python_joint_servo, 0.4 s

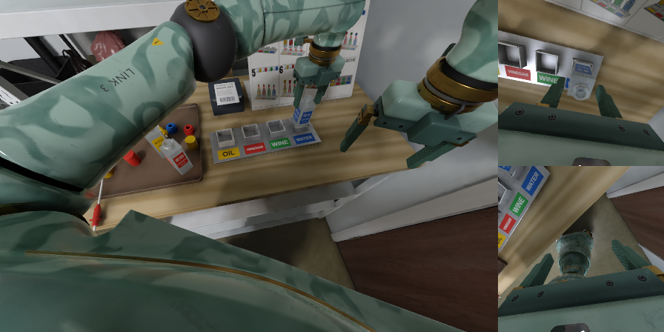R joints 120 43 -95 122 -107 109 -137, 398 -156 201, -1 0 -100, 0 -100 0, 110. L joints 106 -10 -106 34 140 -103 106, 613 -17 118, -1 -2 -100, 53 -85 1, 58. Torso joints 279. Base. Head 18 60. Camera 154 20 457, 48 15 -87, 31 -95 0
right.servo_j([2.103, 0.747, -1.659, 2.133, -1.871, 1.910, -2.384])
right.gripper.move(0.110)
left.servo_j([1.846, -0.170, -1.843, 0.597, 2.452, -1.799, 1.856])
left.gripper.move(0.058)
torso.move(0.279)
base.move(0.000, 0.000, 0.000)
head.move(0.314, 1.046)

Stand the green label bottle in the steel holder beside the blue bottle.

right.servo_j([2.101, 0.748, -1.660, 2.134, -1.872, 1.908, -2.383])
left.servo_j([1.993, 0.083, -1.794, 1.018, 2.456, -1.845, 2.086])
